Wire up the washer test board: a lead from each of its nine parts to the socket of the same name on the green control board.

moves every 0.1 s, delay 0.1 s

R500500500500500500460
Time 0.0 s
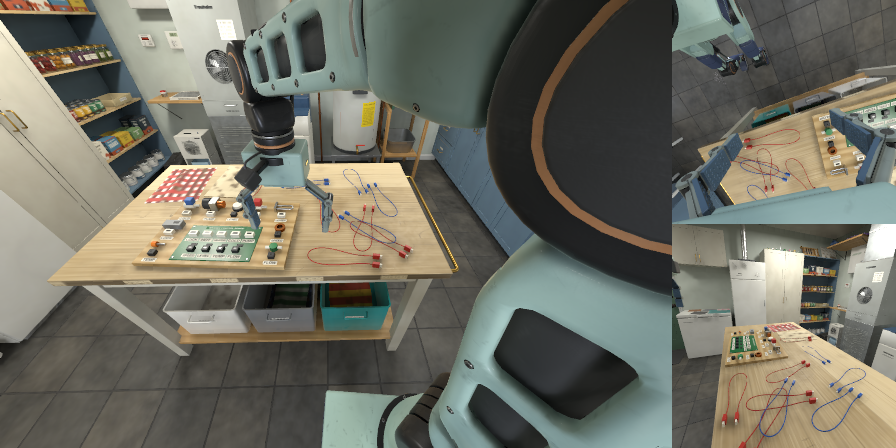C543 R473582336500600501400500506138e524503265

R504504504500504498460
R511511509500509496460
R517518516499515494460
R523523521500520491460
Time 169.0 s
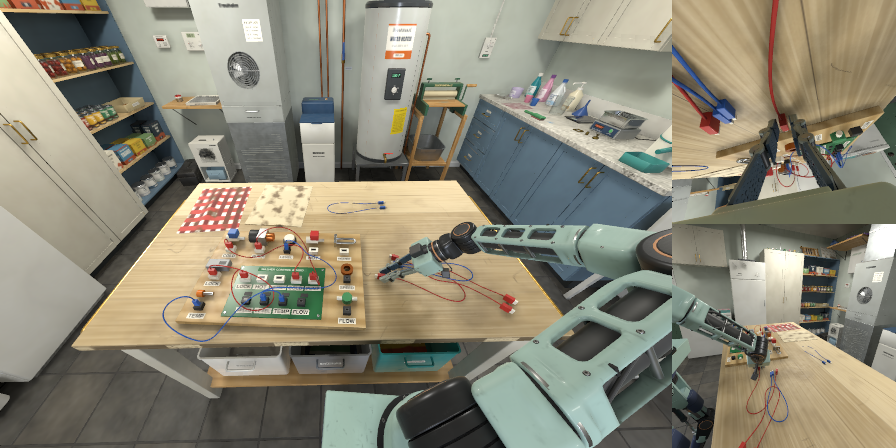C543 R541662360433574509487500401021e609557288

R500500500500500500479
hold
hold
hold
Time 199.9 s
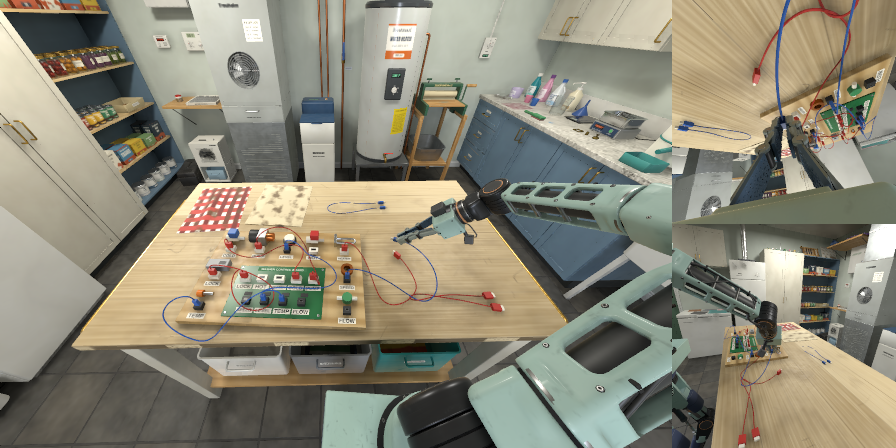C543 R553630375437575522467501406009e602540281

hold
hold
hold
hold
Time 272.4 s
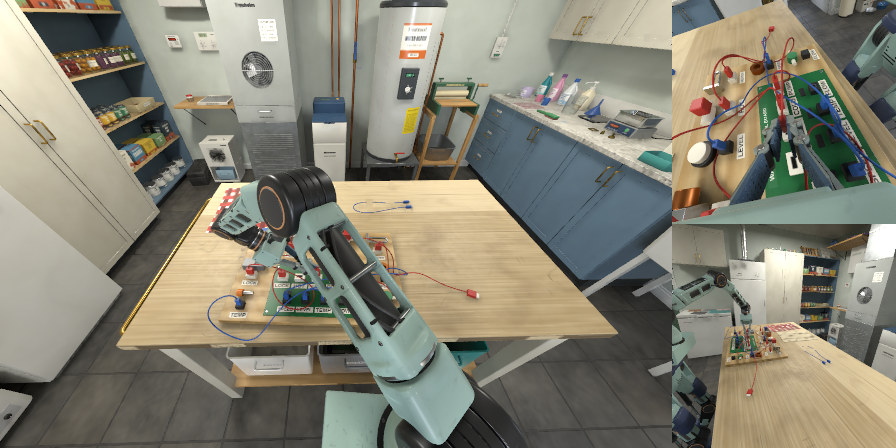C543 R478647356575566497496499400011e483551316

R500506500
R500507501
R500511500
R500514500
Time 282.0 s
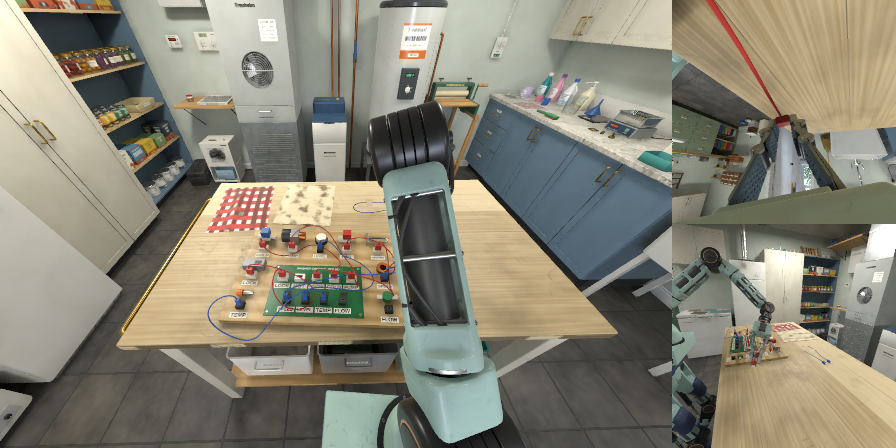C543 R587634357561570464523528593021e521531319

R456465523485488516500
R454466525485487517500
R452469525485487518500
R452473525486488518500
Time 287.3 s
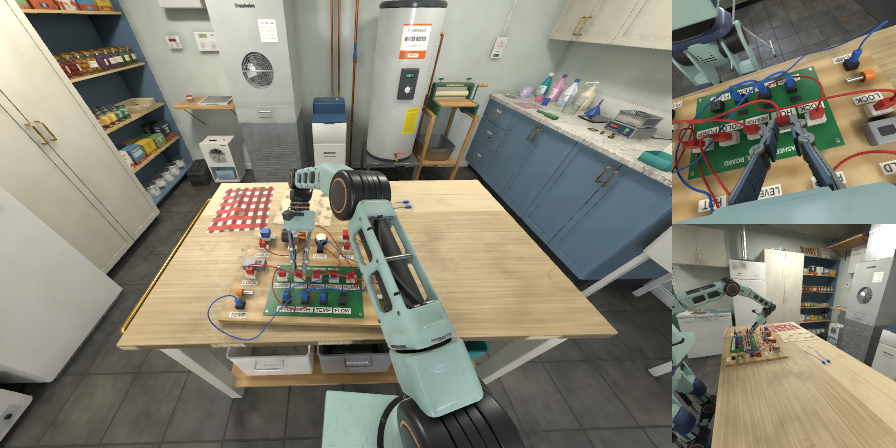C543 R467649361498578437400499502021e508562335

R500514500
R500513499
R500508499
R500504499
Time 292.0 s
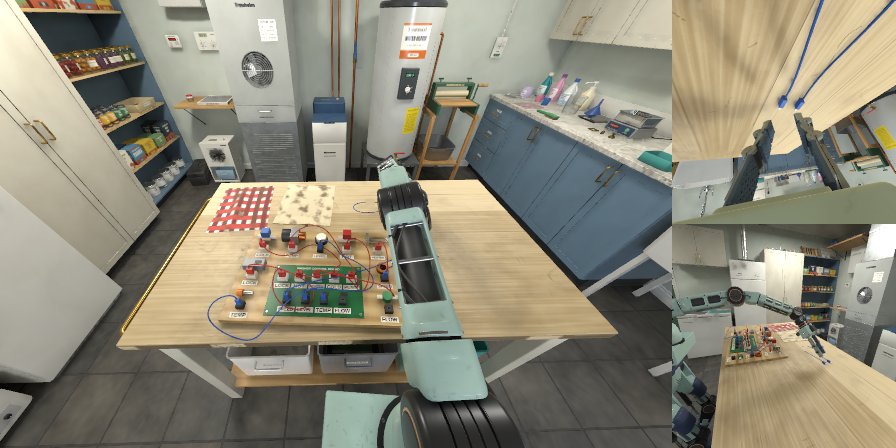C543 R579647455552574541438500578038e532573342

R502523505500499500500
R503527506
R503521505
R502517502
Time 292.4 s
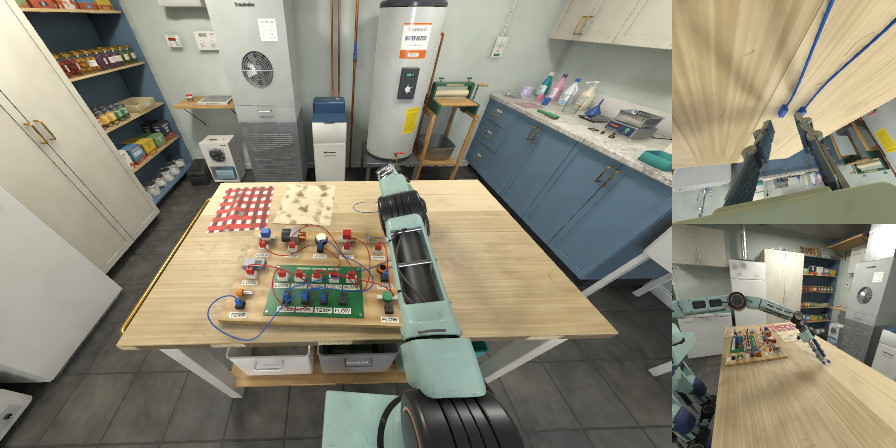C543 R580655456552574542437500578038e534581343

R501511501
R501505501
hold
R500500500
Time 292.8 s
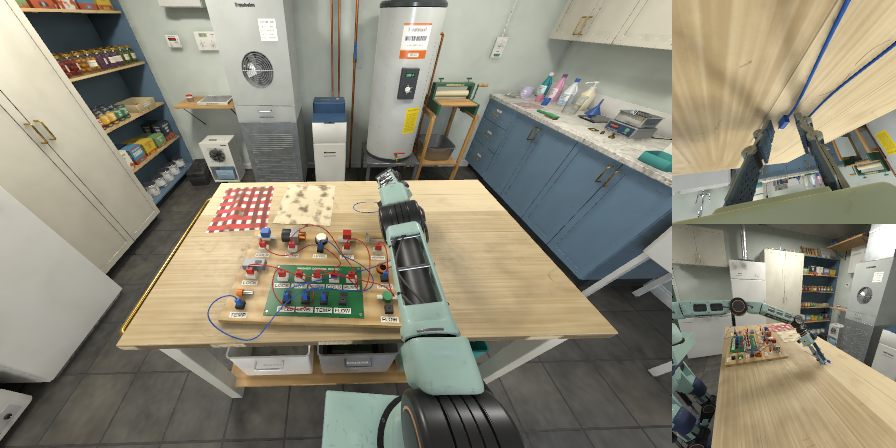C543 R581660457552574542437500578038e535587343

R499500500500500500462
hold
R500500500
hold
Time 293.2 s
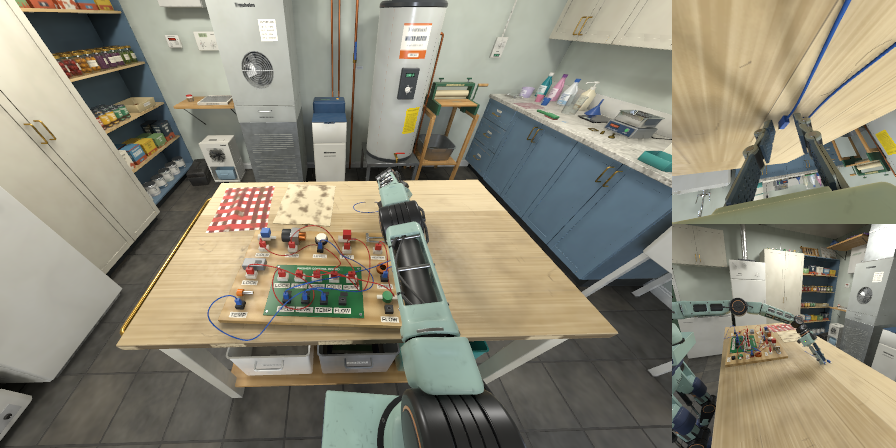C543 R581660457552574542437500578030e535587343

hold
hold
hold
hold
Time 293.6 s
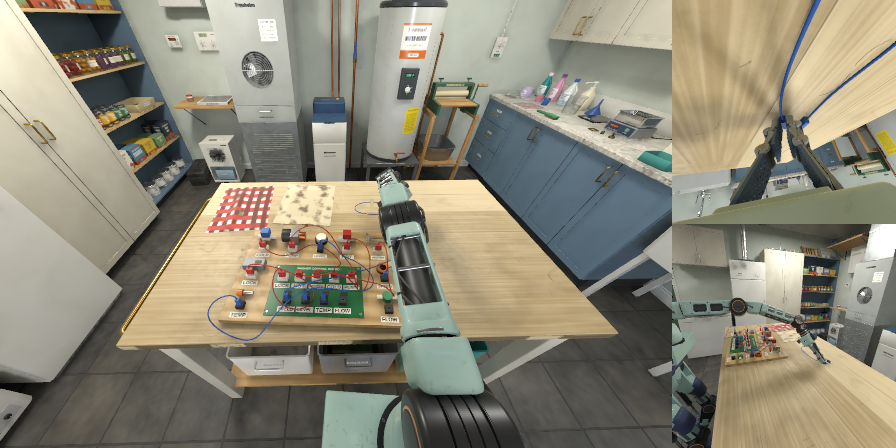C543 R581660457552574542437500578009e535587343

hold
hold
R500485500
R500469498499499499500
R495462487494495496500
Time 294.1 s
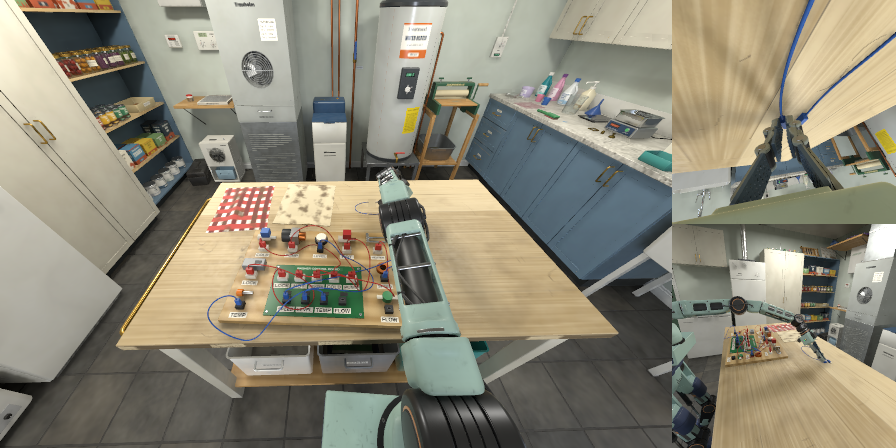C543 R581656457552574542437500578009e534585343

R490468474489490493500
R486474465485487490500e481443483
R485481459483485489500
R485485458482485489500
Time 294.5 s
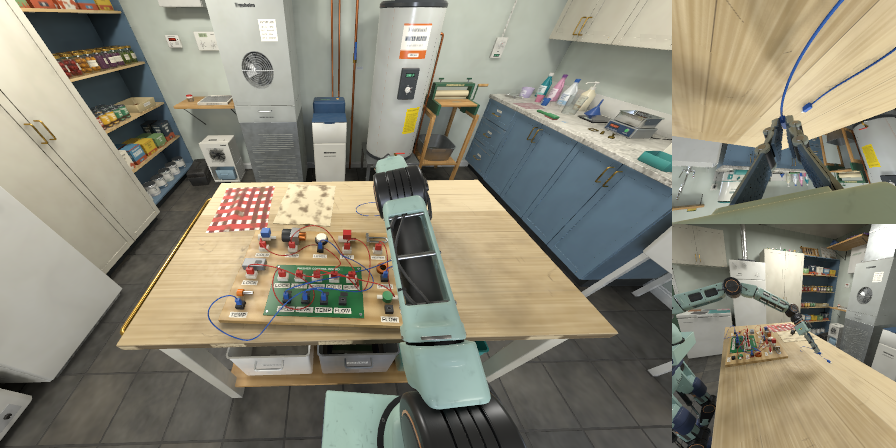C543 R576643445554574539427520565009e528563339

R485485457482485490500
R485485456481485490500
R485486456481485490500
R485487457481485490500
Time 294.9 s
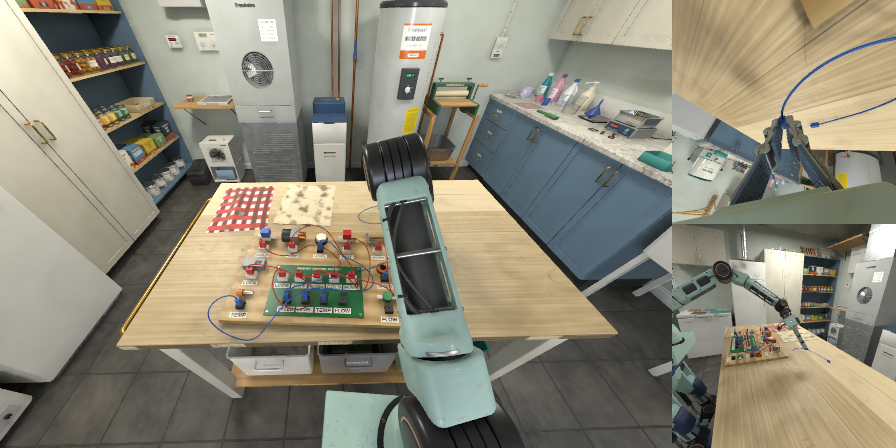C543 R570636427558575532419546538009e521544329

R485488457481485490500
R485488456480485491500
R484490456480485492500
R485492457480486492500
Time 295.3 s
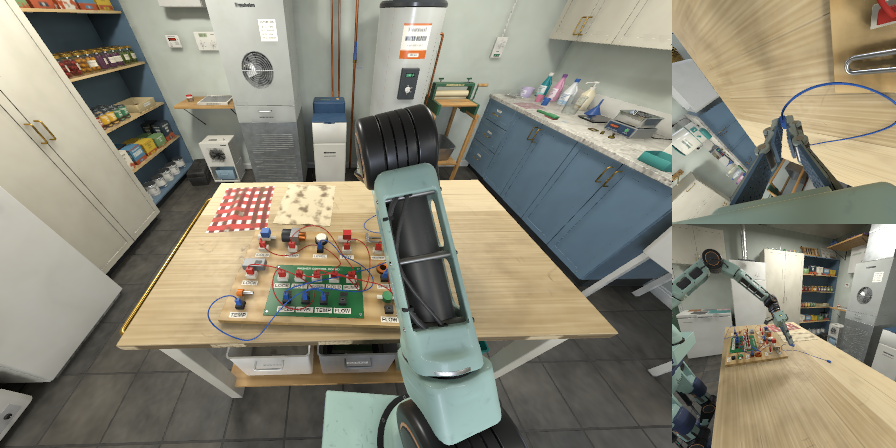C543 R563631407561575526422563503009e516532318

R485493457480486492500
R485495456480486492500
R484496455480485493500
R484497455480485493500
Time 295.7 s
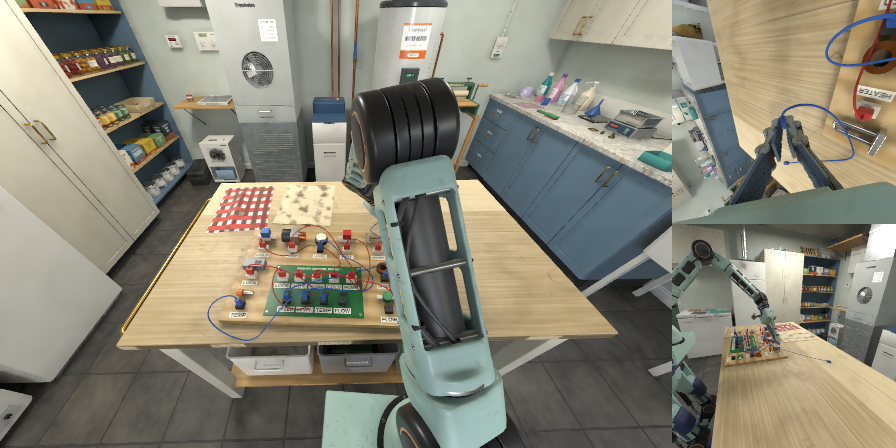C543 R556628388565574519433567468009e514523308

R484498455479486494500
R485499457479486494500
R485500456479486494500
R485500455479486495500
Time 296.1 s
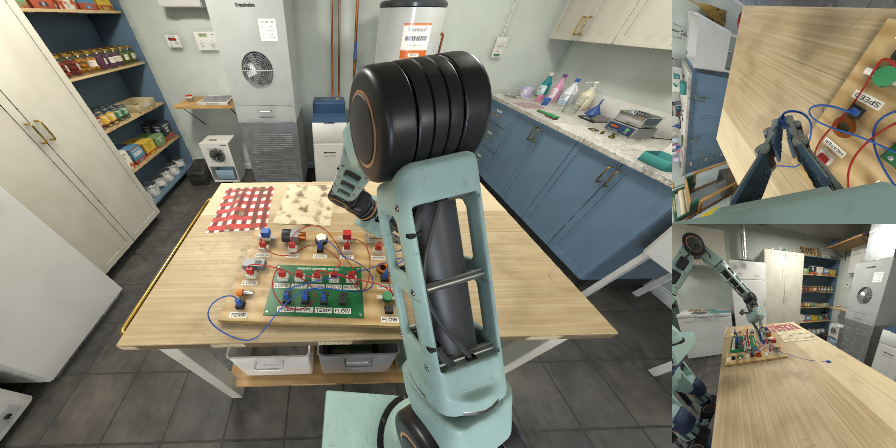C543 R549628369568572512451558435009e514517299

R484501455479486496500
R484501455479486496500
R483500455479486496500
R484500456478487496500
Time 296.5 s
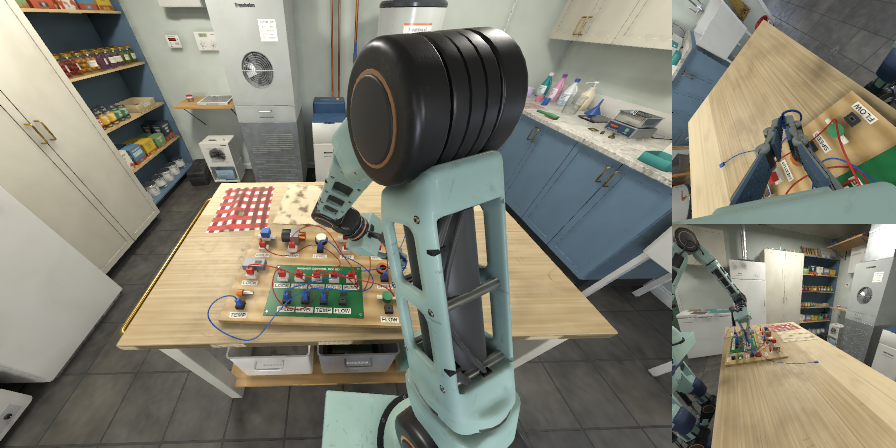C543 R543628349571570506472537411009e513513292

R484502455478487496500
R486509459479488497500
R488516464480489498500
R492525479487493499500
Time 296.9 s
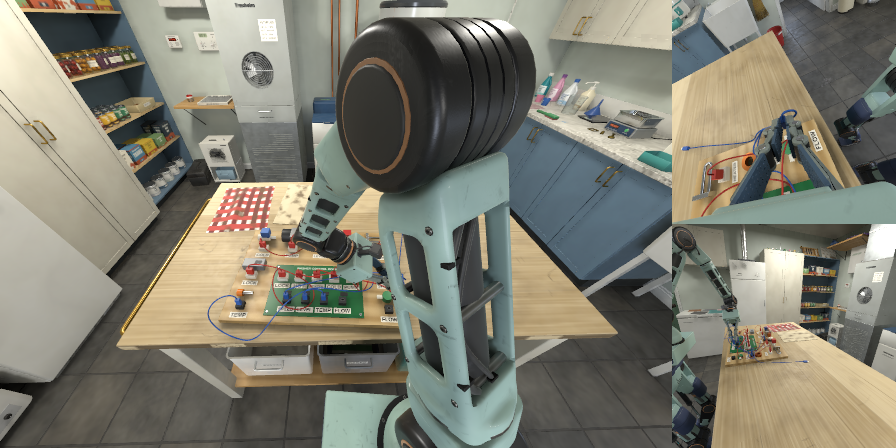C543 R536630331574567500492508401009e512512289

R497530492495498500500
R499524499
R500514500
R500505500
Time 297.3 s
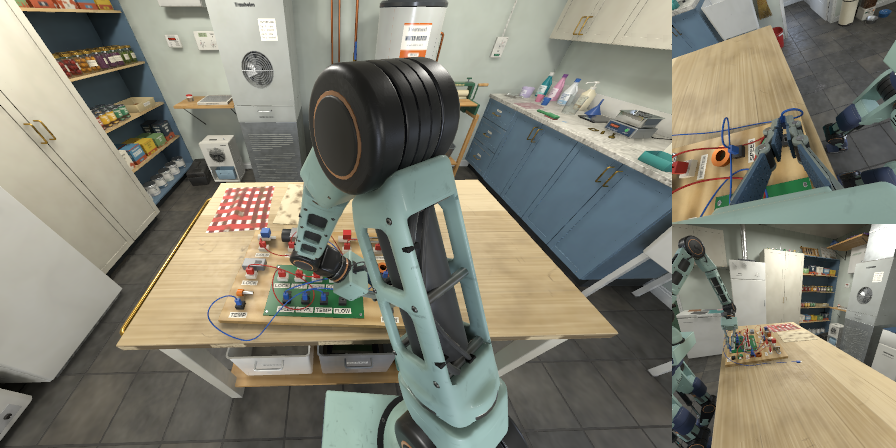C543 R535641327575566497496500400009e506517295

hold
hold
hold
R498504502
R496507505
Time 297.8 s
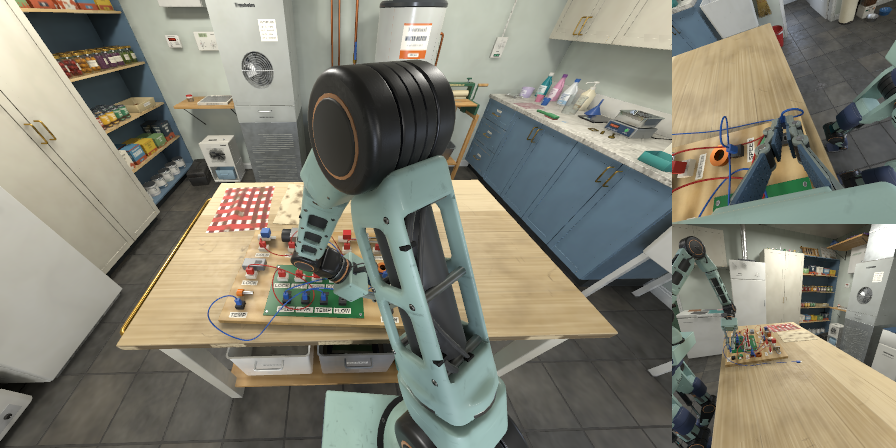C543 R535642327575566497496500400009e506517296

R495509506500499500500
R495510505
R497510503
R499509502
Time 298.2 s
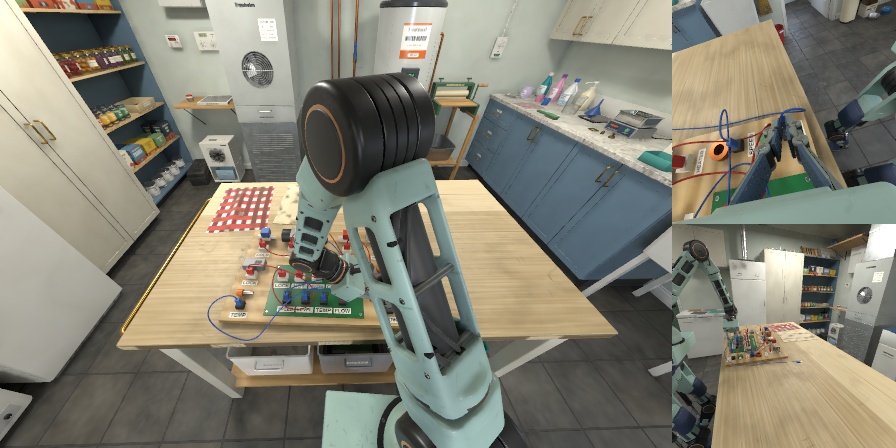C543 R533645329575566498497500400009e504520300

R500507501
R500507500
R499506500
R499505500
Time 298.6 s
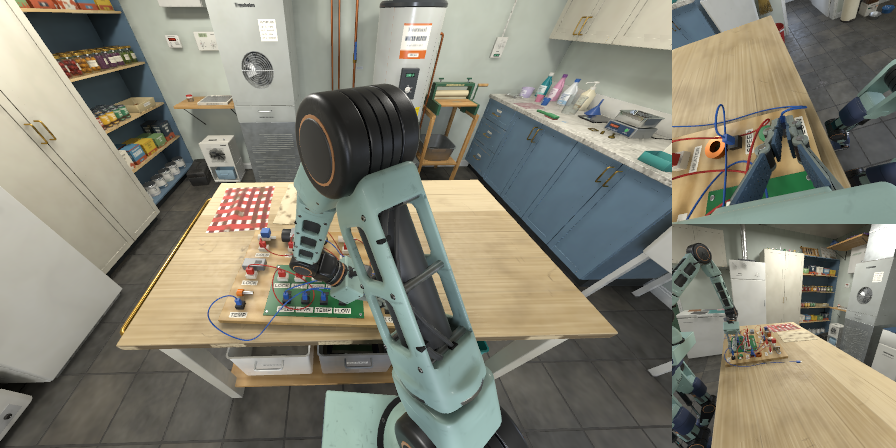C543 R533649330575566498497500400009e502523302

R500506500
R500507500
R500509500
R501511500
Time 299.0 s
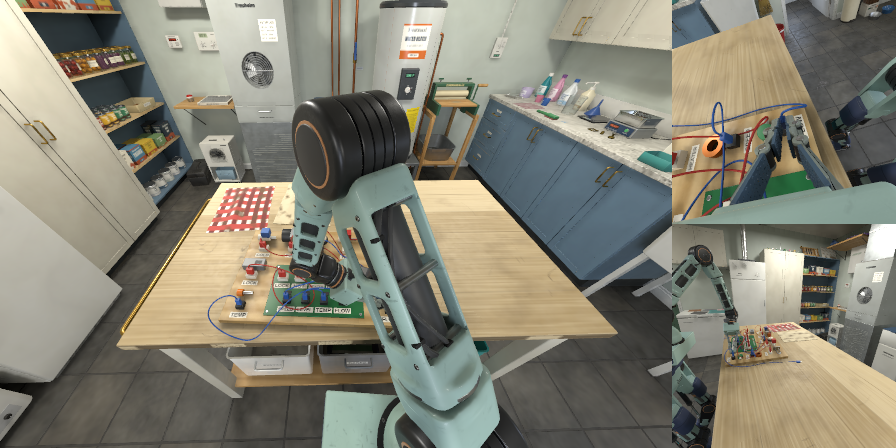C543 R533650330575566498497500400009e501524303

R501512500
R501514500
hold
hold
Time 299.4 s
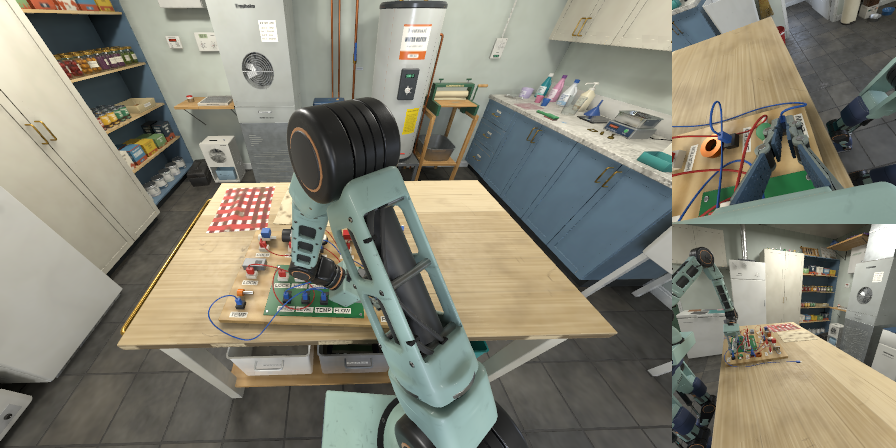C543 R533652330577564498497501400009e499526305

R501507501
R501503500
R501502500
hold
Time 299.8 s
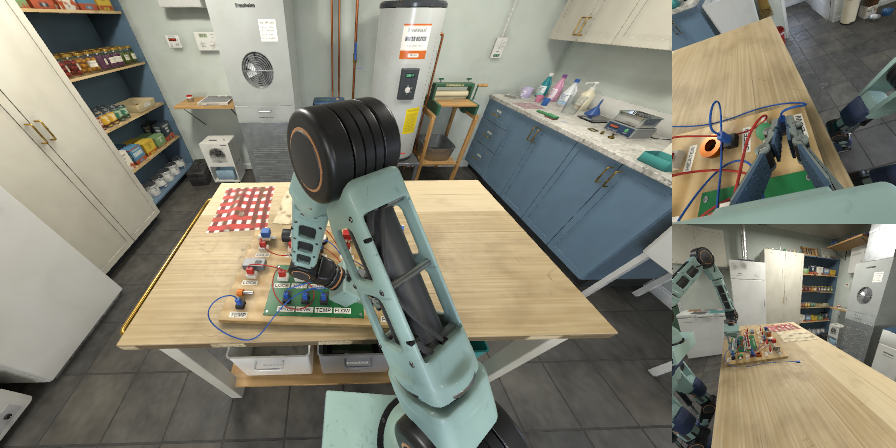C543 R533652330576565498497501400009e500526304

hold
R500500500500500500500
hold
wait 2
R500500500500500500512
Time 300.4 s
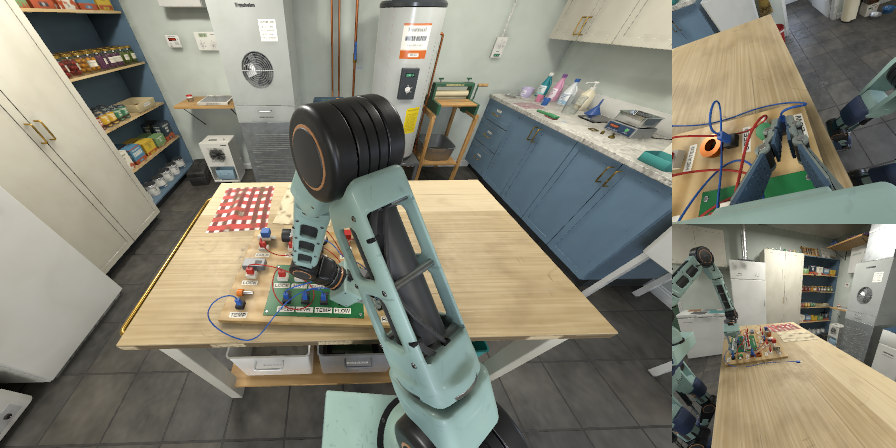C543 R533652329575566498497501400009e500525304

hold
hold
hold
R496497501500500501500
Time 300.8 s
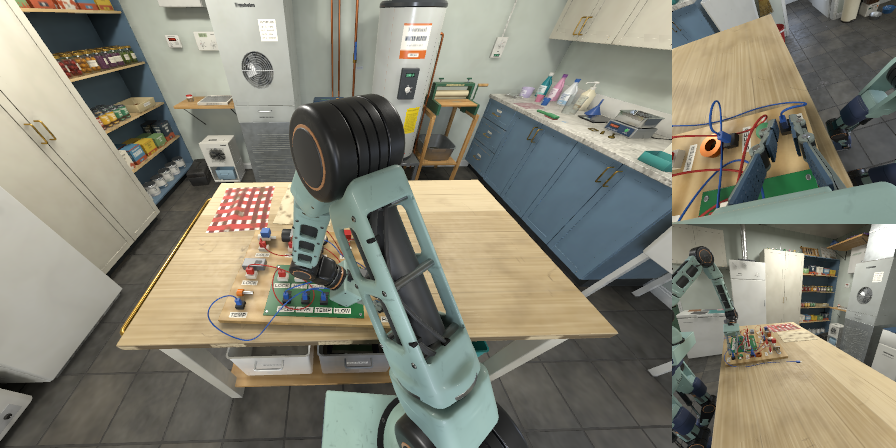C543 R533652329575566498497501400021e500525304

R486487501499500501500
R479473501500501501500
R481458503503501501500
R490451508507503502500
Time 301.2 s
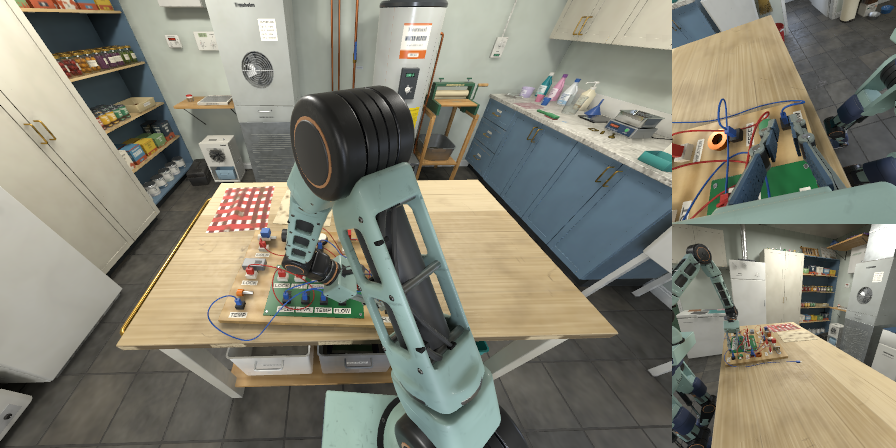C543 R527646330575567498497500400021e502522300

R502461515514508504500
R510474524520511506507
R516488532522512507500
R518497535521512508500
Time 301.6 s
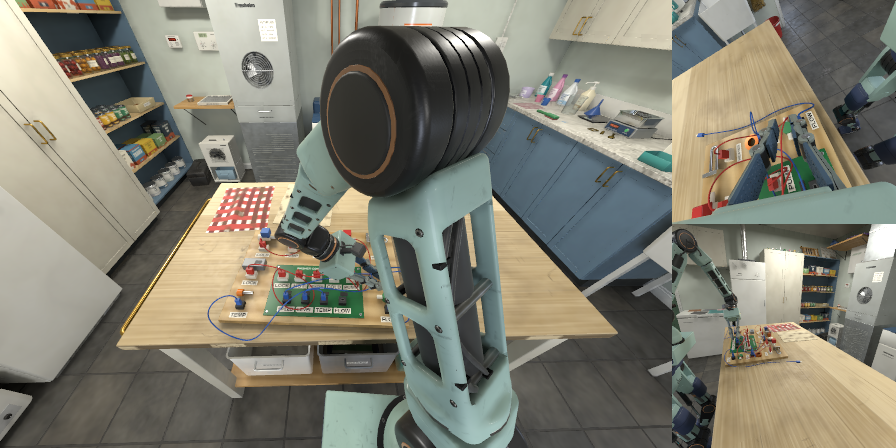C543 R527629336570571504486519403022e510512288

R518500536520512508500
R517500536521512509500
R517499537521512510500
R518499537520512510500
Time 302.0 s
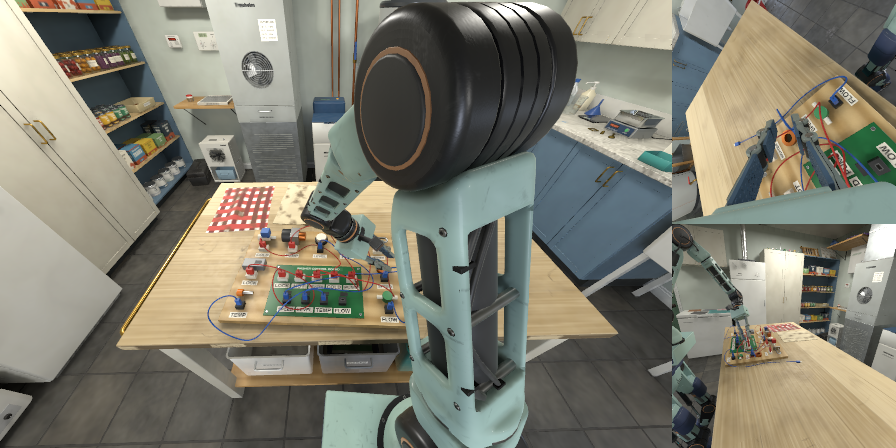C543 R535628352562577515464545418028e515510287

R518500537520513511500
R517500536519513511500
R517500536519513512500
R517500536518513512500
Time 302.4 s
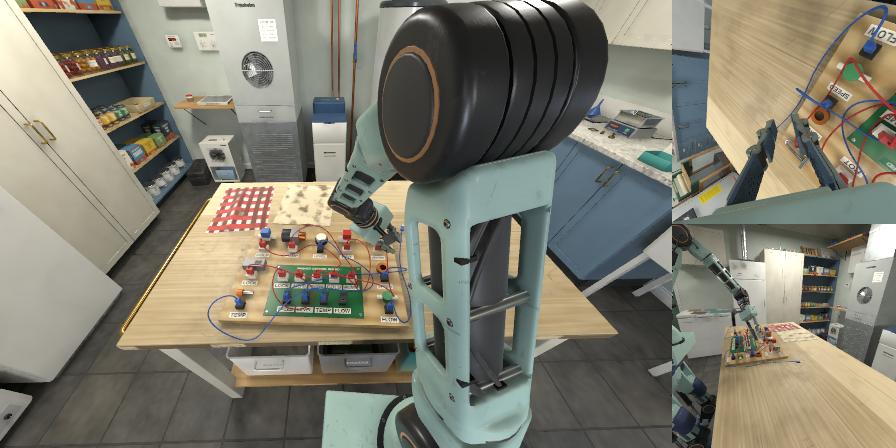C543 R542627368554580526442558443028e519510288

R518500536518513513500
R518501536518513514500
R517501536517513514500
R517500536516513515500
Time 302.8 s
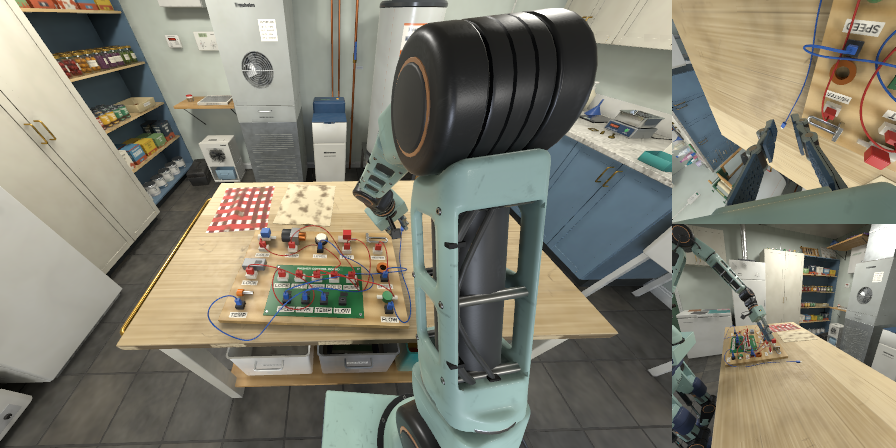C543 R550627384544581538421555473028e521512293

R518500536516513515500
R518500537516514516500
R517502536515513516500
R517505534515513517500
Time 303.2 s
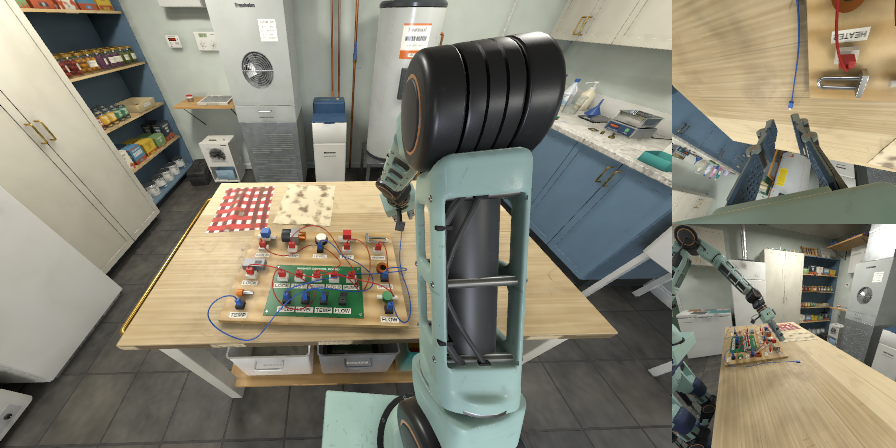C543 R558627400535580549408539502028e525515299

R515514529514513518500
R511525523513511517500
R508537517510509514500
R505540511507507510500
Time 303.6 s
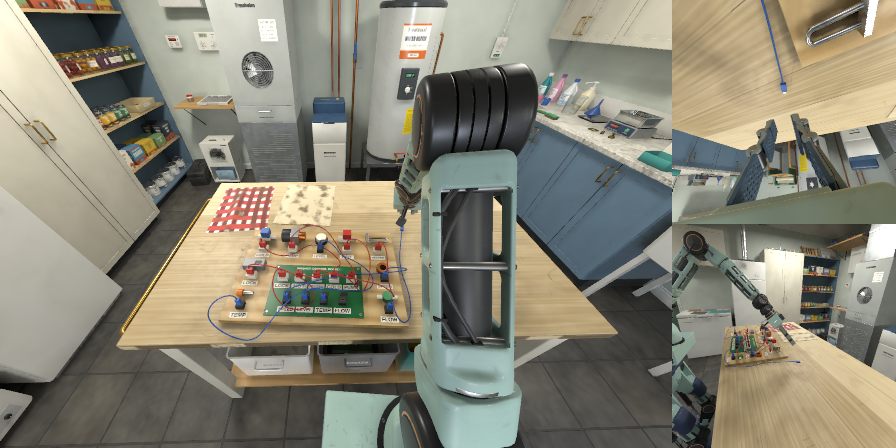C543 R565633413525576560404511525028e529521309

R503534506504503505500
R500523502
R499510500500500500500
hold
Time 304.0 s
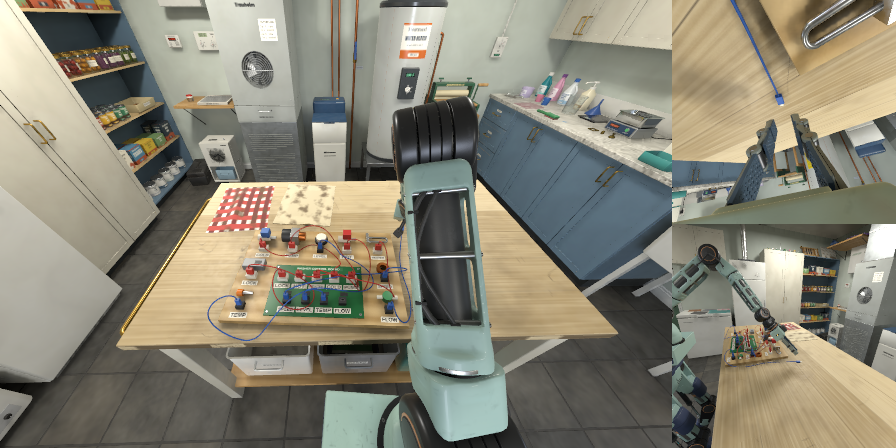C543 R566647416521574563405500531028e527530318

R500501500
hold
R500505501
R502515504501500500500
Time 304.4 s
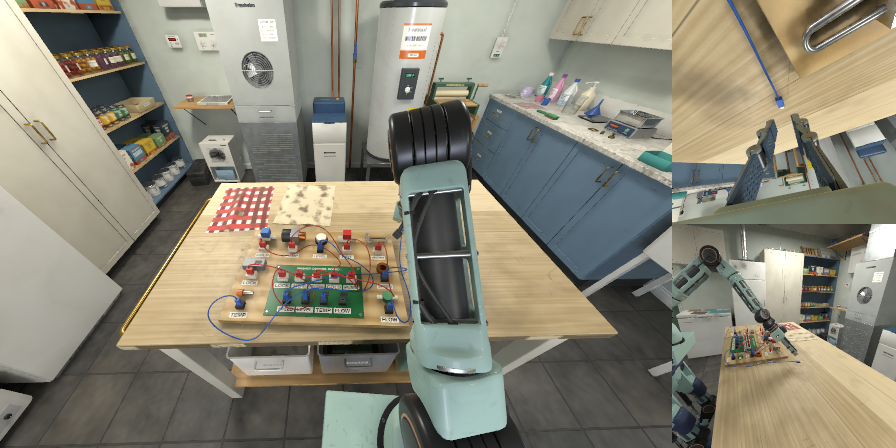C543 R566648416521575563405500532028e527531319

R503523507
R502525507501500499500
R502521504
R501515502
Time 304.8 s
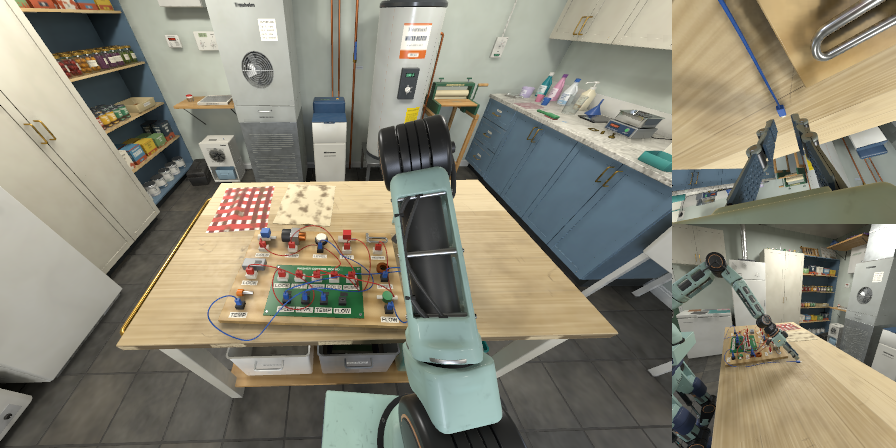C543 R567656419521574564405500532028e524538325

R501509501
R500504501
hold
hold
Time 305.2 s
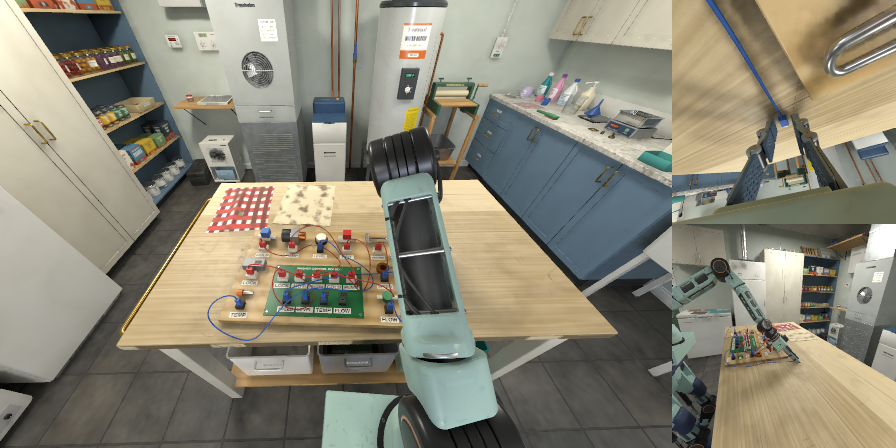C543 R567661419522573564405500532028e523542328

R501500499500500500472
hold
R500500500
hold
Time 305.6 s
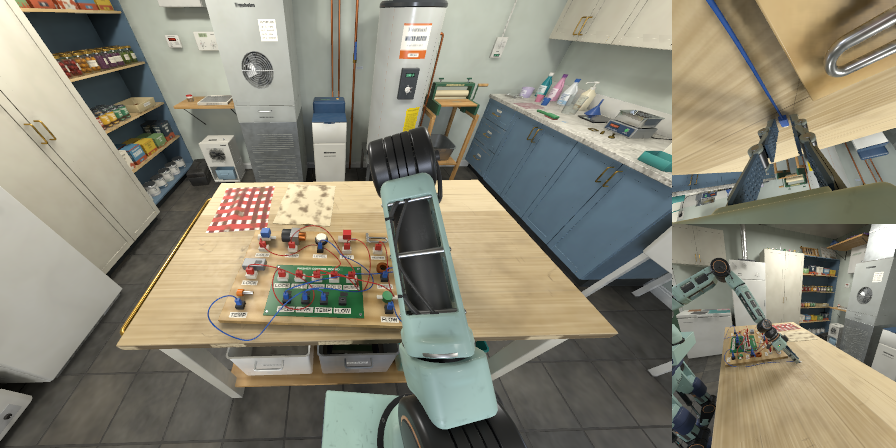C543 R568661419522573564405500532019e523542328

hold
hold
hold
hold
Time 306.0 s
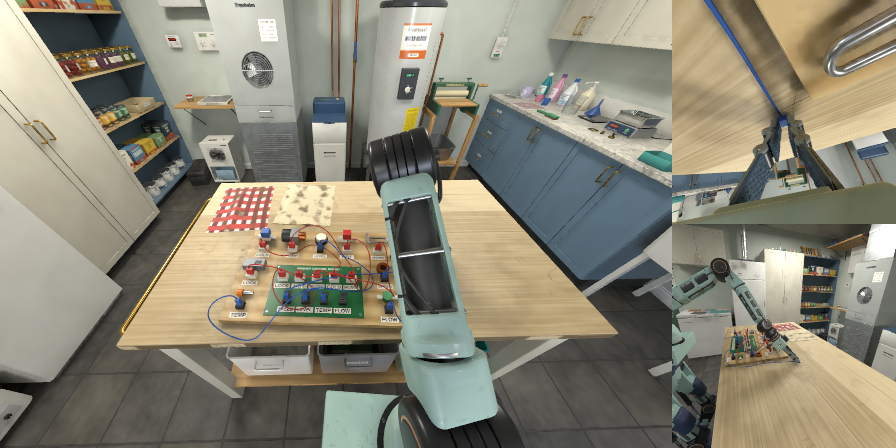C543 R567661419522573564405500532013e523542328

R500485499
R499469496498499501500
R495458484493499501500
R493454473487499501500
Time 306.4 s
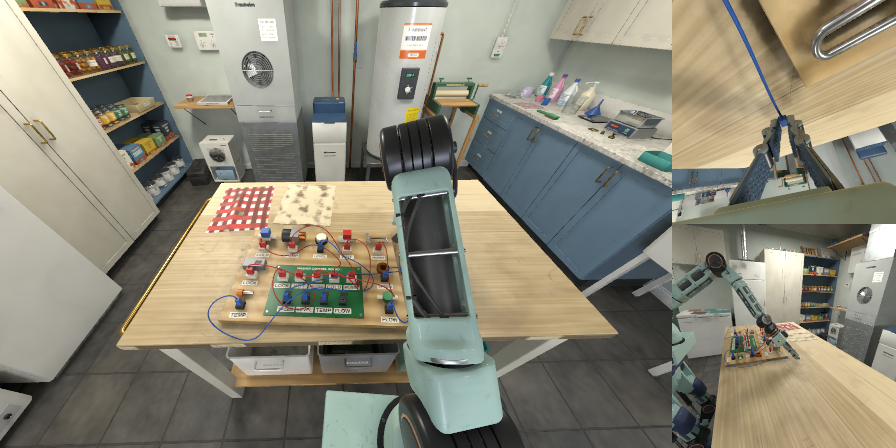C543 R567652418521575563405501531013e526536324

R490453464483499501500e553458451
R489453458480498502500e544467453
R486456454479497503500e527475460
R484457452478496504500
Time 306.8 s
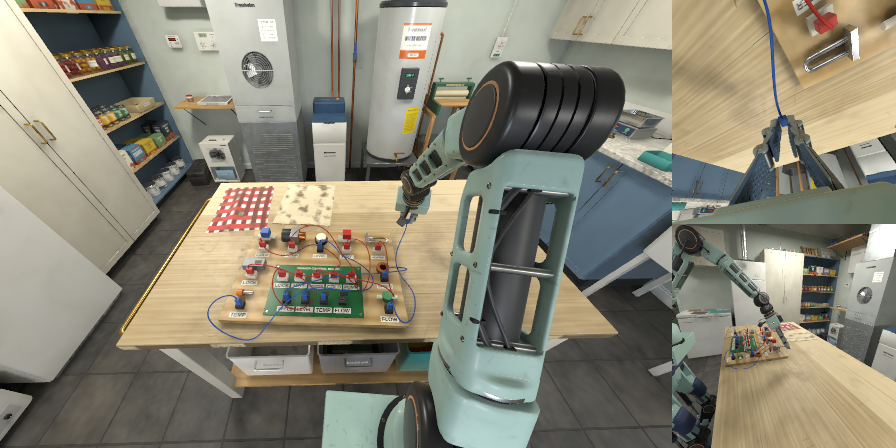C543 R563632401519589542404507529013e543519305

R485461450477497504500
R485463448476497504500
R484467447477497503500
R482470446477497503500
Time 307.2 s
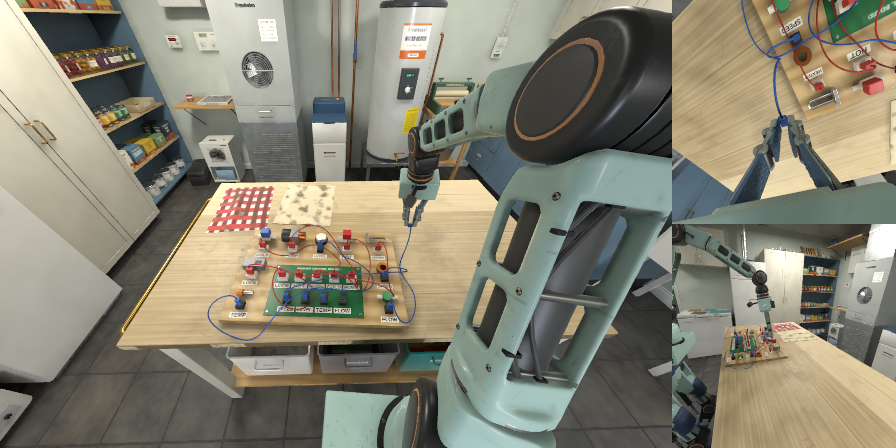C543 R556616379513598513403511521013e546511292

R477477446475498504500
R470486449474497505500
R460501458474497505500
R452513468475497506500
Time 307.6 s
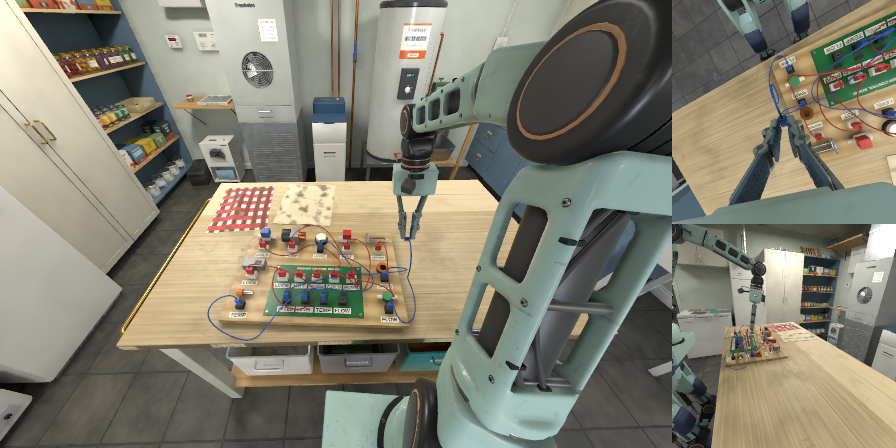C543 R545608357508597479401511513013e543510289

R448523476476498506500
R446529481477498506500
R445531484479498505500
R446532485480498505500
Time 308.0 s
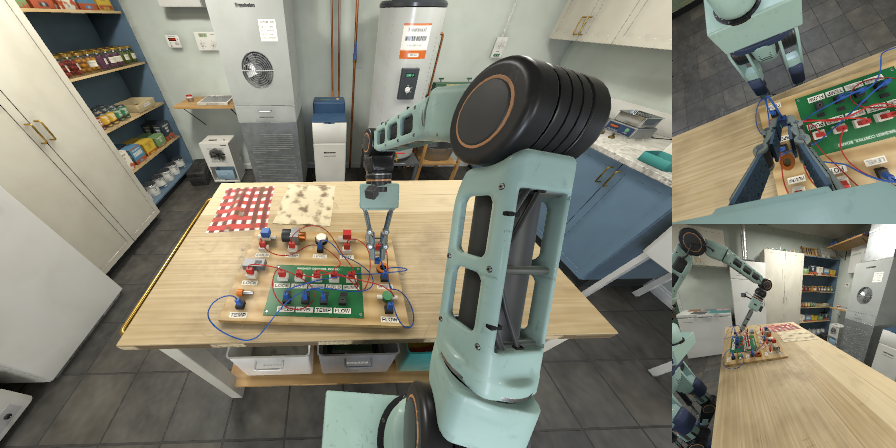C543 R523618347502584446400507506013e542519305

R449532486482499506500
R455532487484500506500e490541537
R473532491490500504500e495533526
R490531496e498522516
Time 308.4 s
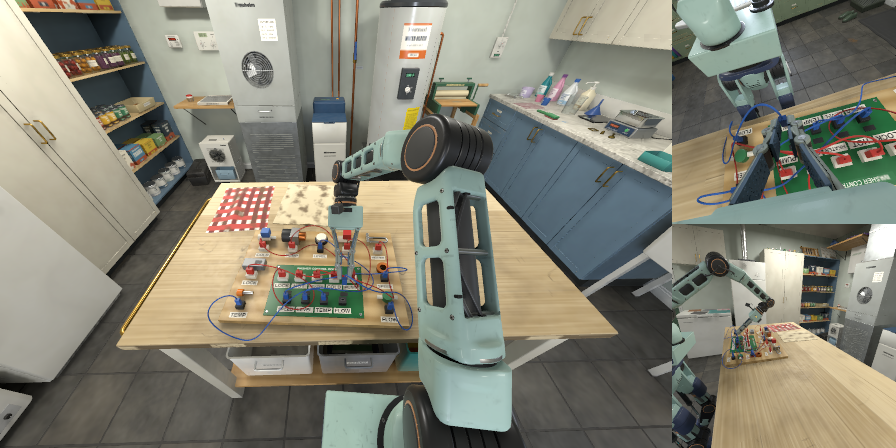C543 R502632341499567426400501503013e536536324

R499522500
R500513500
R500505500
hold
